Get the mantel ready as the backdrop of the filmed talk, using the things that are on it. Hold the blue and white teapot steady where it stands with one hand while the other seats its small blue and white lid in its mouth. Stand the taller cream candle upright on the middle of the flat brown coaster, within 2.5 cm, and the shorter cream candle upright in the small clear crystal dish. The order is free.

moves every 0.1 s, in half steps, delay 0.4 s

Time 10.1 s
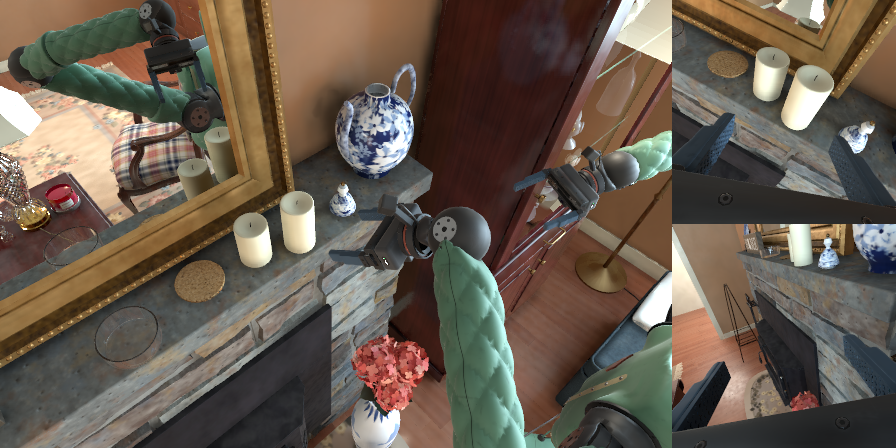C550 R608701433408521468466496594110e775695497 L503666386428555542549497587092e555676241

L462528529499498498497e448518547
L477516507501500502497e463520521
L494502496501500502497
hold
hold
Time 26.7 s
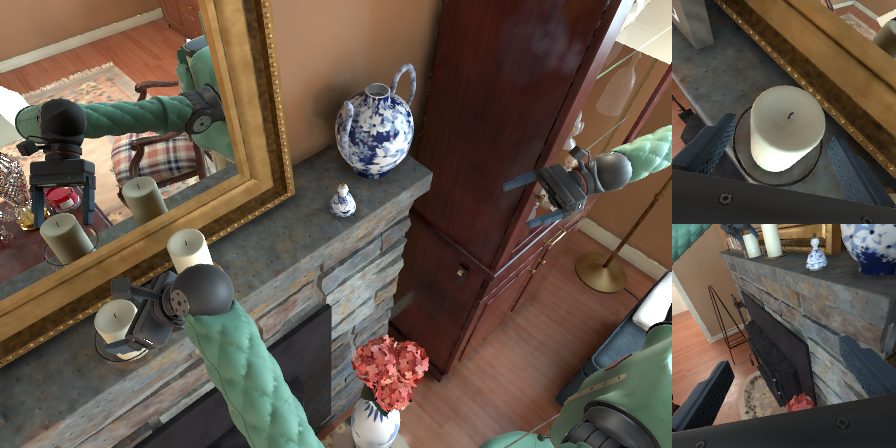C550 R598699432406526477476498597097e769684492 L410684350424564514518500598090e524704255

R410480496497530488500e384428448 L582468510508536503500
R410480496497530486494e385434441 L581472512508538503497
R413480499497530486500e386442439 L580472515508536503500
R411482500495530487494e385448435 L580470517508536503497
R413480499495530489500e384456433 L576470521507536501500
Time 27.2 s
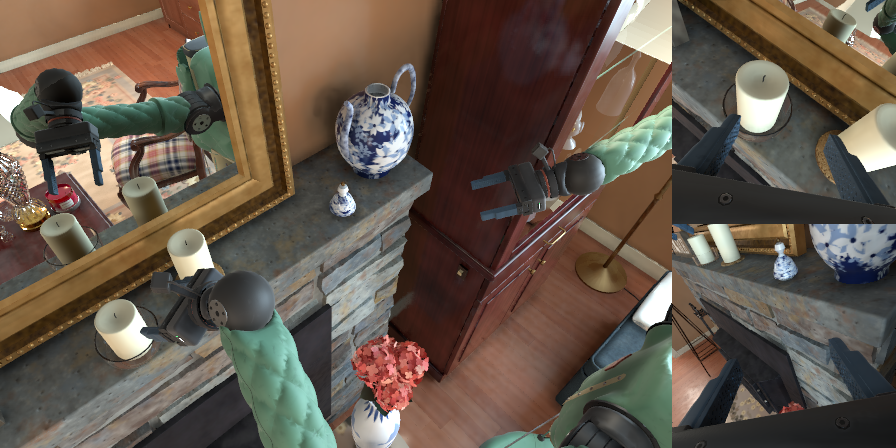C550 R574695432407536499500503600084e744665484 L429675352428561534539495592082e526709246

R413480499497530488493e378464429 L574470524508538503497
R414480496497530486500e378472429 L569470526510538503500
R413480494497530486494e375482428 L563472528510538503497
R414480496497528488500e376492430 L559472534508536503500
R415480498497528488494 L555472538508536503497
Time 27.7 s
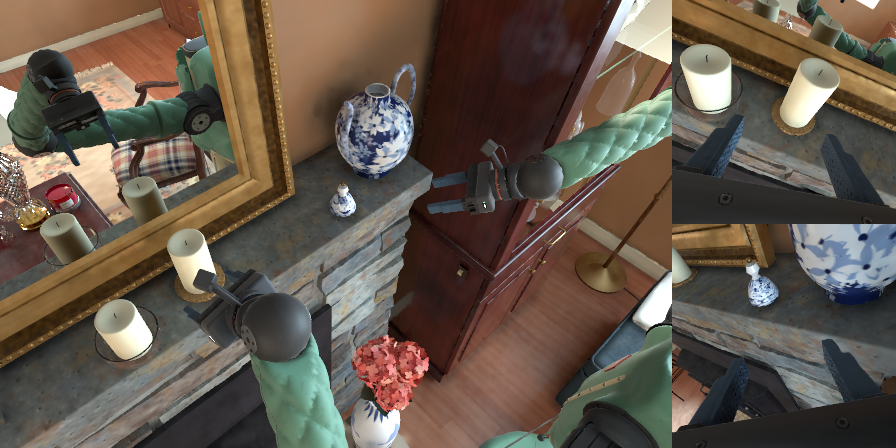C550 R551691431414547520525505597072e716650467 L447669356440556557565492576076e527718239

R419478497497528488500 L550470544508536503500
R422480495497526488497 L548472548508536503497
R436484496499522492500 L545470553508536503500
R454486497498518494500 L541472559508538503497
R480490499 L537470565508538503500e481478544
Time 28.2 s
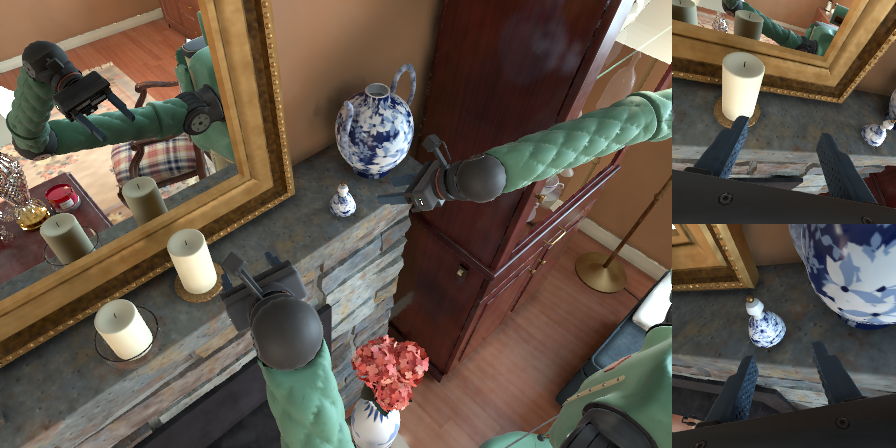C550 R526686430429558540551503586053e686645448 L463662364462549578587489549067e526720239

R498492501 L533468571510538503497
L529468577510538504500
L523470577510538504497
L517474577508536503500
R501498497 L514474576508536503497
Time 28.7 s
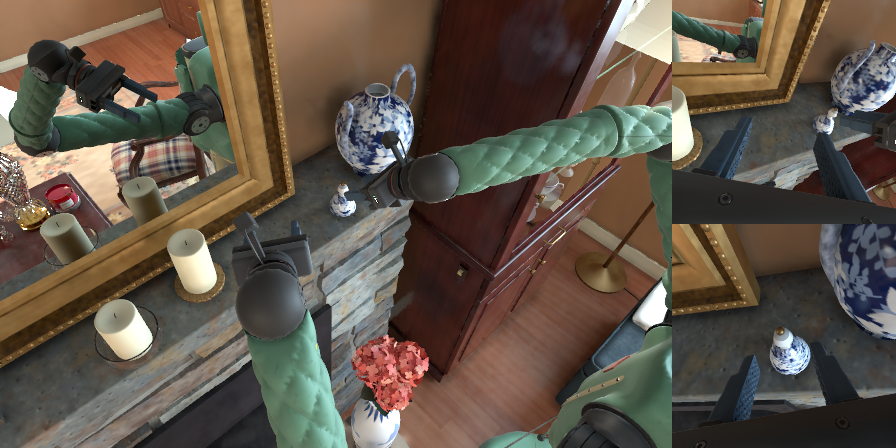C550 R509683429442564550566500575050e666648436 L473655381493542590599490512058e524713246

R501498497 L517474577510538503500e471478598
L517474579510536503496e471482605
L521476582509536505500
L528480579509536505500
L534486577508532503500
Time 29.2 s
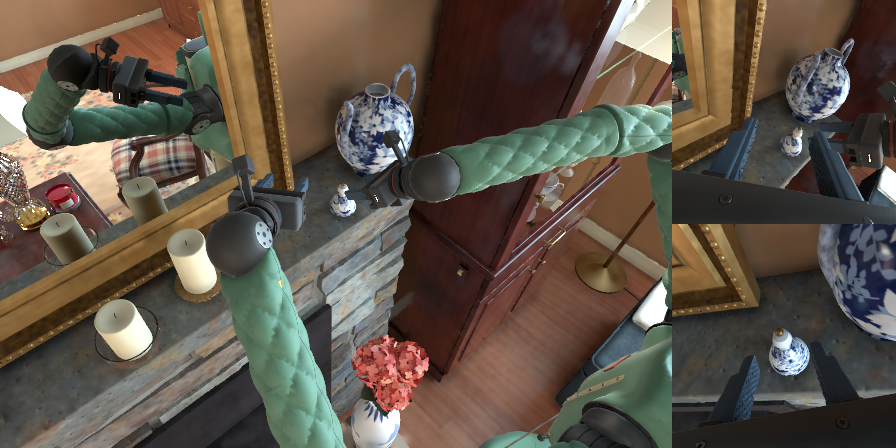C550 R509683430442564550566501576050e666648436 L478648402524535590597494476052e519703264

L534492573507524501500
L534500562504514500500
L530506548
L520504527
hold
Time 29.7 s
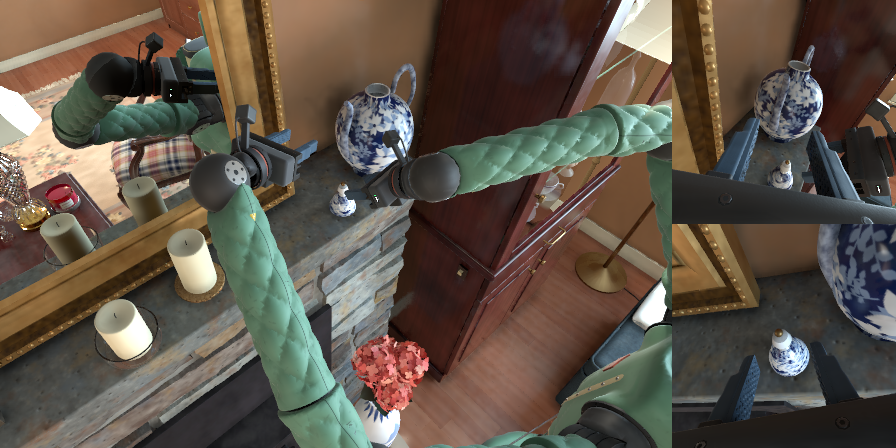C550 R510683430442564550566501575050e666648436 L483644422550531581586499448048e515697290

hold
hold
hold
L505496502
R506496500 L507496501e492510518
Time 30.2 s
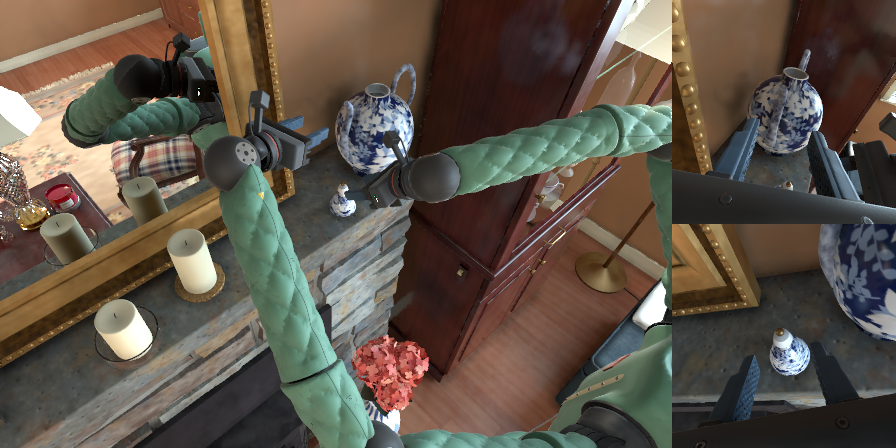C550 R510683429442564550566501576050e666648435 L488645433555529579582500443048e515696298

R508494499 Le492510516
hold
L506494498
hold
hold
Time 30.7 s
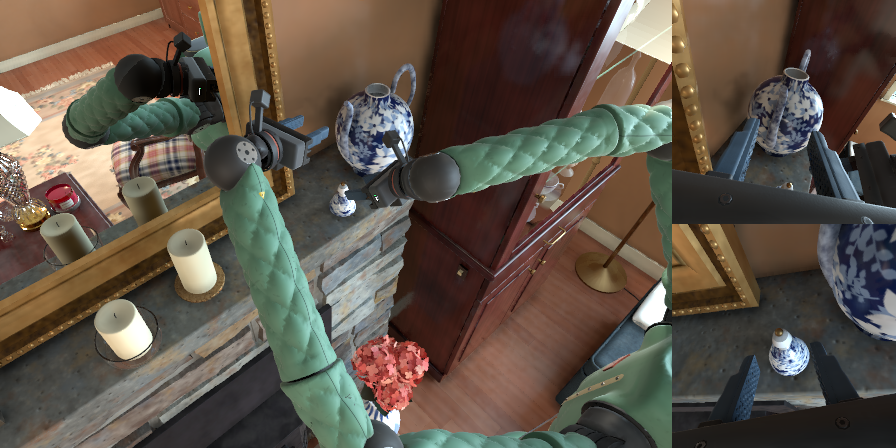C550 R510683430442564550566501576050e666648436 L488645433554529579582500443048e514696299

R493510509500502500500
R482524518
R475530523502500499500
R477528522
R483522518500500500500
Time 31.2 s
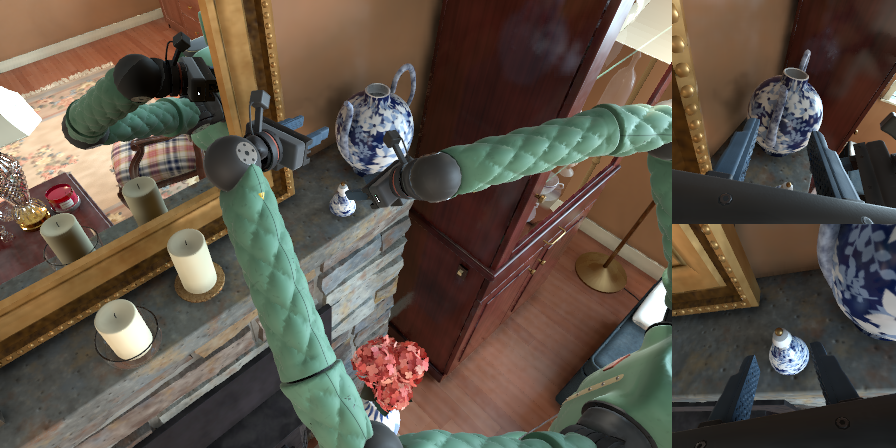C550 R510683430442564550566501575050e666648436 L488645433554529579582500443048e514696298

R492512512
R497506508
R498504505
R498502505
hold
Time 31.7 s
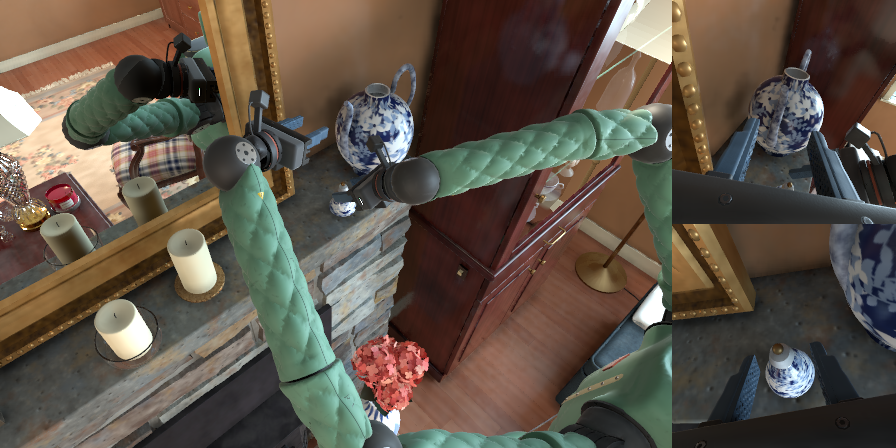C550 R503691436443564551566500575050e660652437 L488645433554529579582500443048e514696298

hold
R504498500500500500460
R506496500500500500460e478510494
R506496500500500500460
R506496498500500500477
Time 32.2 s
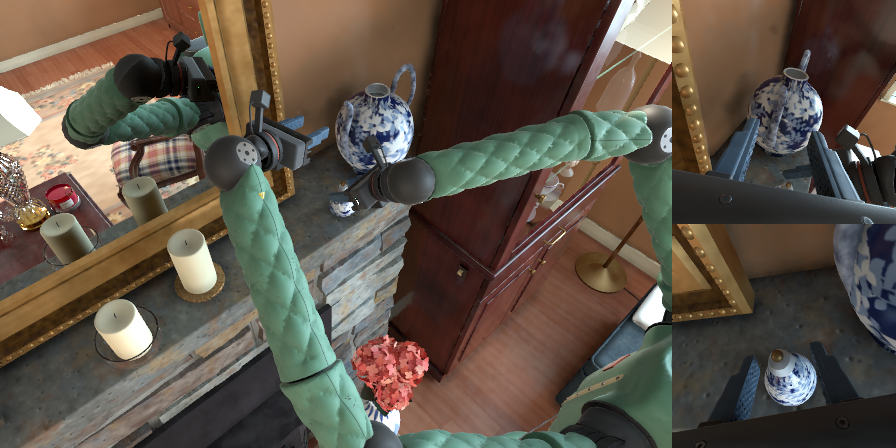C550 R501692437442564551566500575050e658653438 L488645433554529579582500443048e514696298

R504492498
R504466500 L504496500
R508436499
R521412494497506499500
R532398489497510499500 L509496501
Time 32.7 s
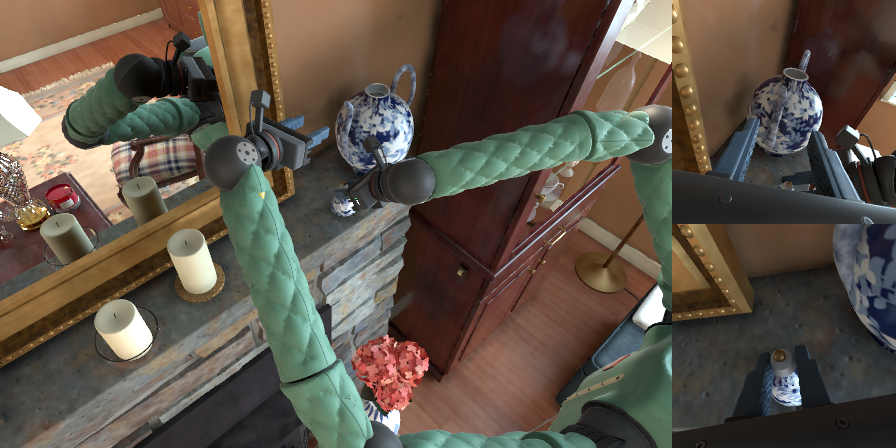C550 R502692437443564551566500575023e659653437 L488645433554529579582500443048e514696298

R540394488497512497500 L519502516
R544394491497514497500 L530512537
R541398505495516498500 L542520561
R538402523494516496500e470506465 L548524571498500501500
R535406542494516496500 L551526576
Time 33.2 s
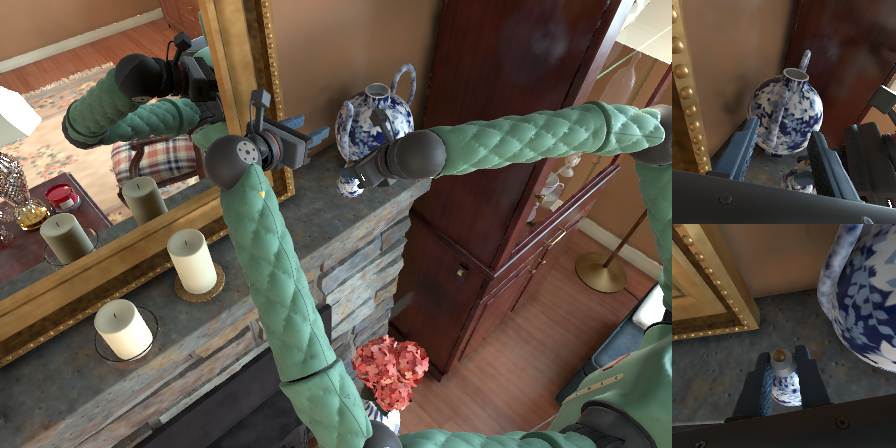C550 R505676436445566552569500573023e660650434 L488645433554529579582500443048e514696298

R533410555497516497500 L551524572e493508546
R530416568497516497500 L547520561
R527424576496514495500 L539516549
R529444586496514495500 L528508532
R530466589497516497500 L522504521
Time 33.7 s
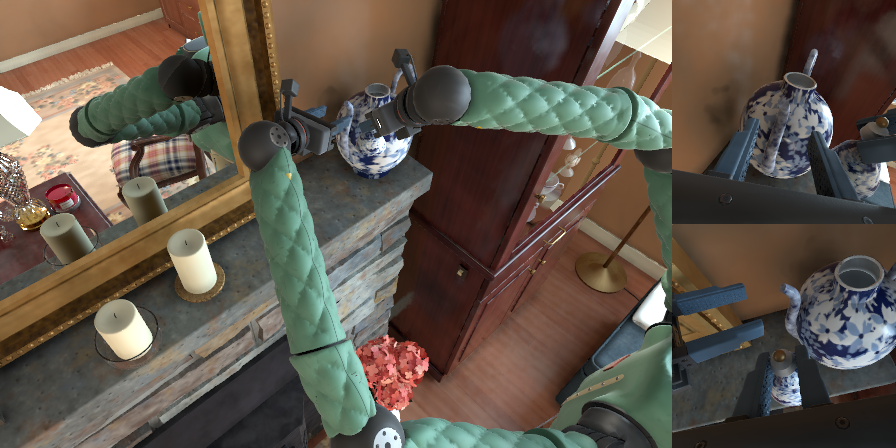C550 R515646441456571556579501561023e660648427 L499651450554530578582500443048e515695305

R527488577497514499500 L518502517
R523502562499510498500 L517502515
R516504534
R510500509500502500500
hold
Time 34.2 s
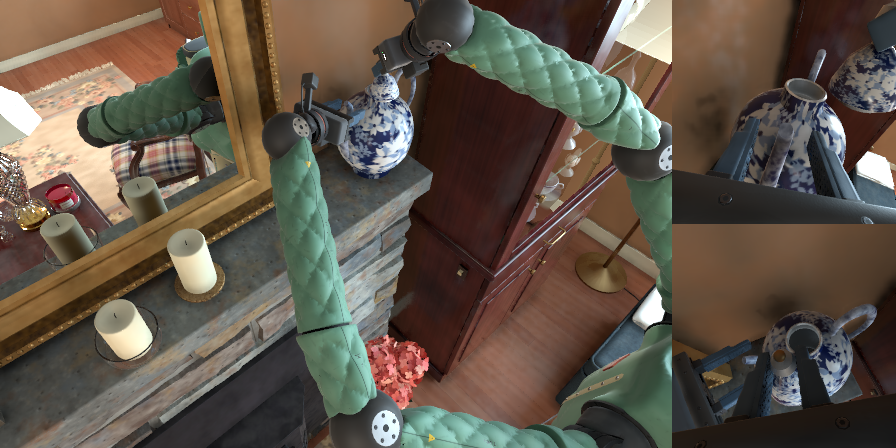C550 R521632463467575558587500549023e652653426 L507655461554530579582500443048e515694310

L503496497501500502460
L504496500501500502460
L505498502500500500460
L505498502500500500475
hold
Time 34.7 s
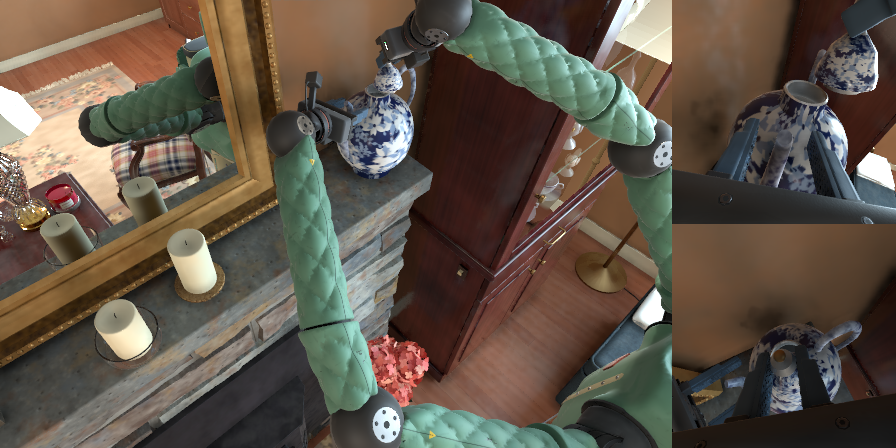C550 R523633469469575558589500546023e652654429 L508656463554530579582500443048e515694311

hold
hold
hold
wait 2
R509500501
hold
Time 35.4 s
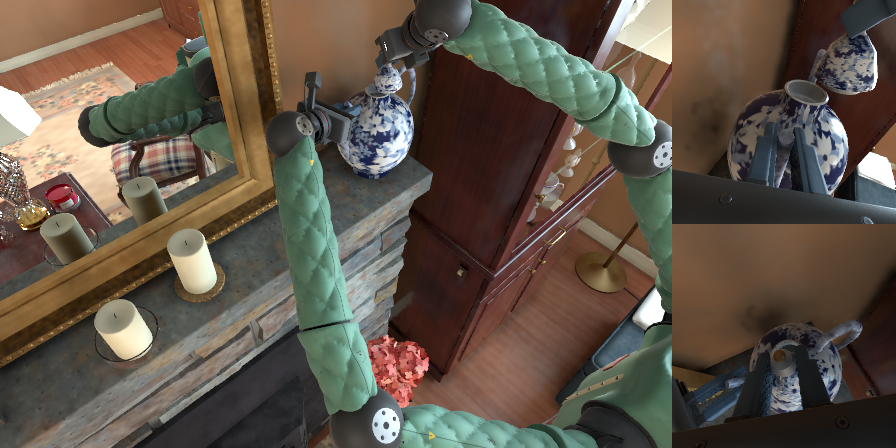C550 R523633469469575558589500547023e651654429 L508656462554530579582500443014e515694311

hold
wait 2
R495510515498500501500
R484520530
R484524530
R491518521
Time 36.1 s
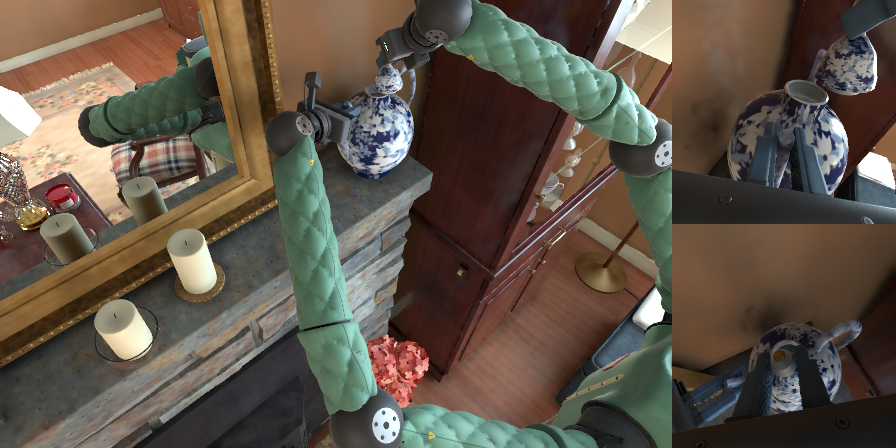C550 R523633469469575558589500547023e652654429 L508656462554530579582500443014e515694311

R500510515
R503506512501500502500
R504504505507500506500
R507504497514500507500
R513504490517500510500
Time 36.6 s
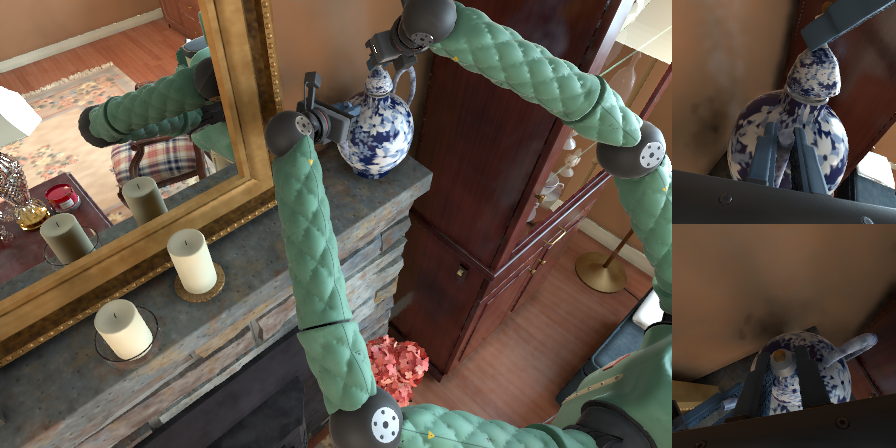C550 R519638475469576558589500546023e648657432 L508656462555530578582500443014e515694311

R514504488517500510500
R510504492511500506500
hold
hold
hold
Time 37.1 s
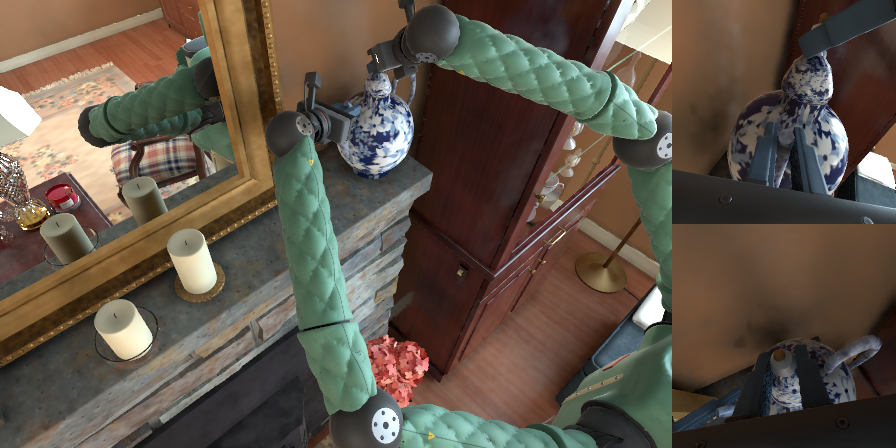C550 R520640475465567565589501546023e656653434 L508656462554530579582500443014e515694311

R504502500498500501527 L508498503500500500538
hold
hold
hold
hold
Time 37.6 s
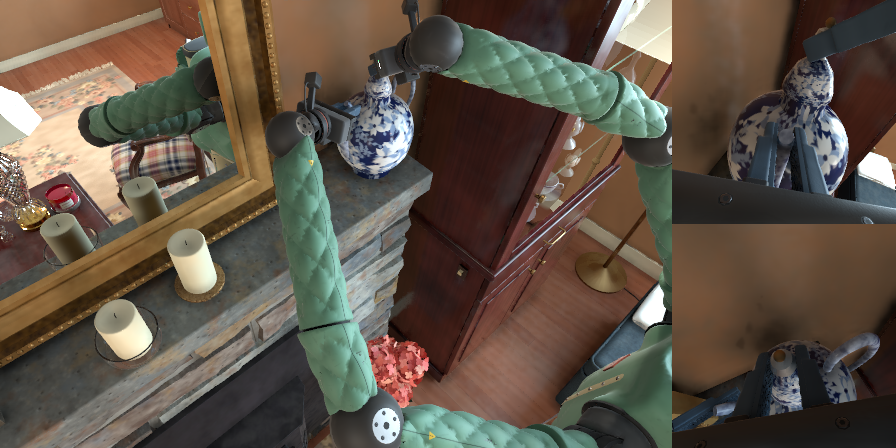C550 R520640474464564568589500546023e659651434 L508656462554530579582500443014e515694311

hold
R506494493 L501494491
R515482483 L489486472
R522466469 L474478448
R532450452 L474472420e490516471
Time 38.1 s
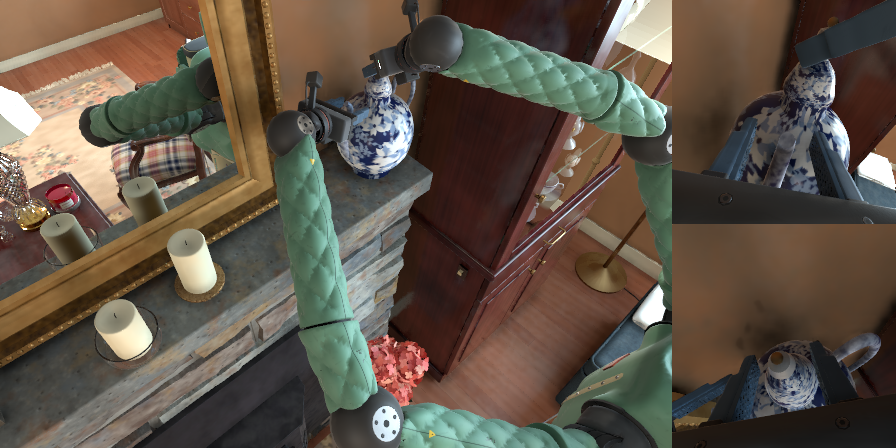C550 R520641474464565567589501546050e660651434 L508656463554530579582500443052e515694311

R536444440 L481470402e491520456
R539438437 L495470392e495520441
R538438439 L506474394e498518438
R538442445 L511480416e498516453
R536446451 L508486441
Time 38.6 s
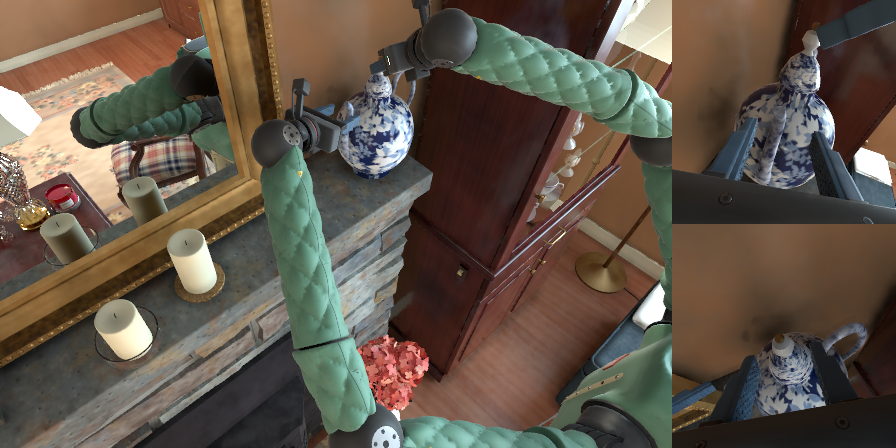C550 R524633466464565567589501546050e661648431 L502652450554529579582500443052e514695304

R530456462500500500500 L508492471
R521468472 L506496493
R513482484
hold
R506498498
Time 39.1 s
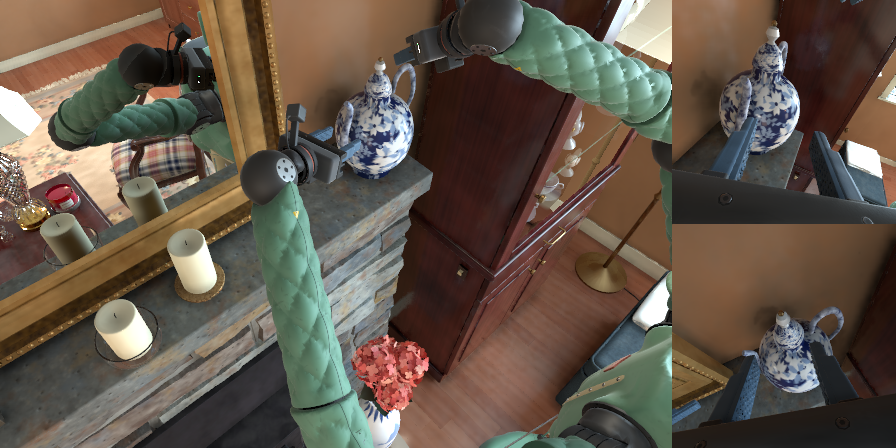C550 R533618450464565567589501546050e665644421 L502647426554529579583500444052e515699287

hold
hold
hold
L506496500
hold
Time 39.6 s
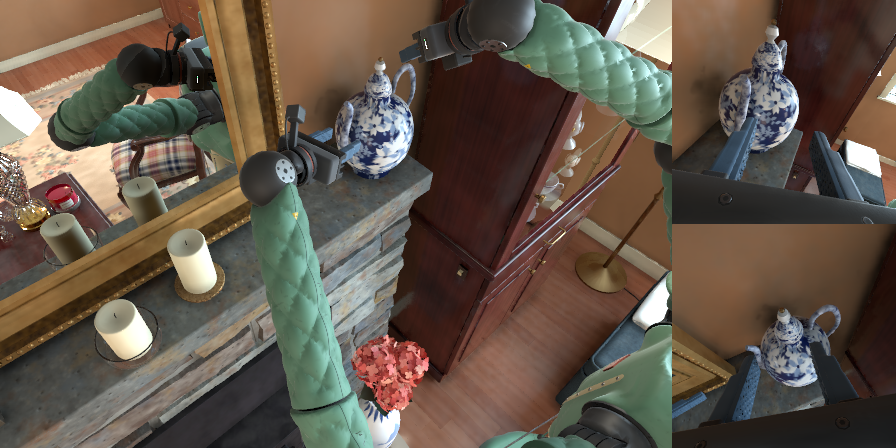C550 R534615447464565567589501546050e664643418 L502647426554530579582500443052e515699286

R507498501
hold
hold
hold
hold
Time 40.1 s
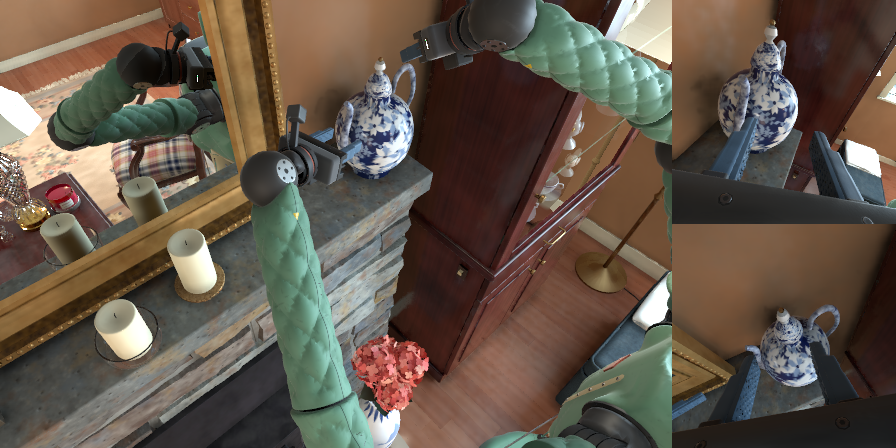C550 R534615447464565567589501546050e665643418 L503647426554529579582500443052e515699286

hold
hold
hold
hold
hold
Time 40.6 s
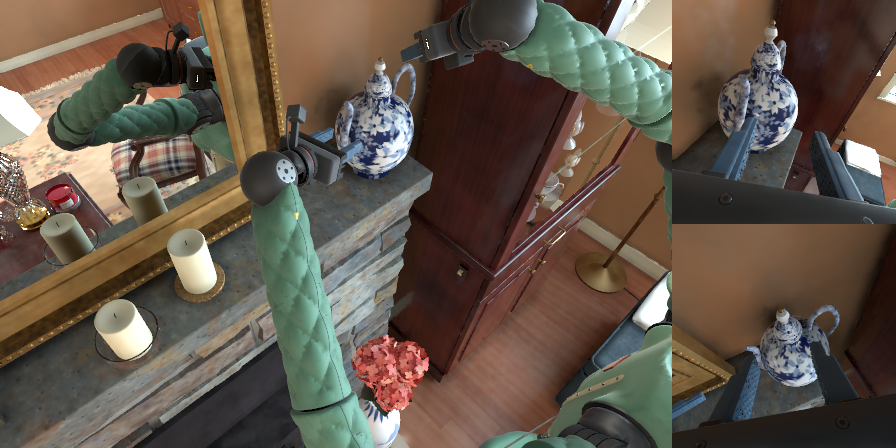C550 R535615447464565567589501546050e665643418 L503647426554529579582500443052e515699286

hold
hold
hold
hold
hold
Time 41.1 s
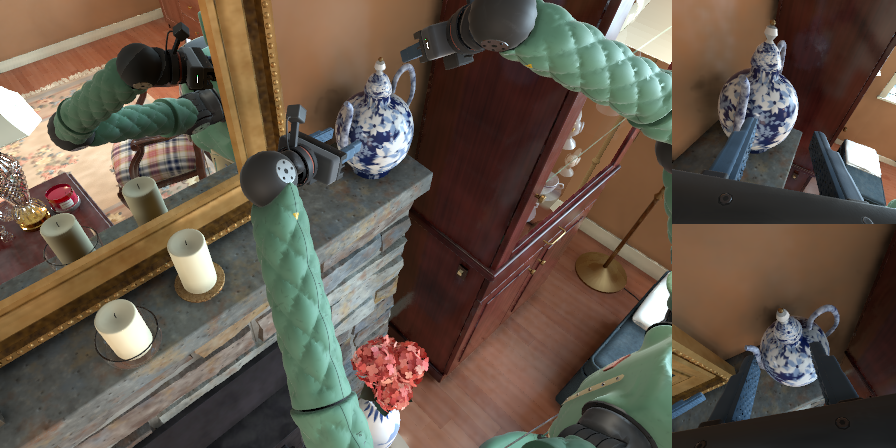C550 R535615447464565567589501546050e665643418 L502647426554529579582500443052e515699286

done
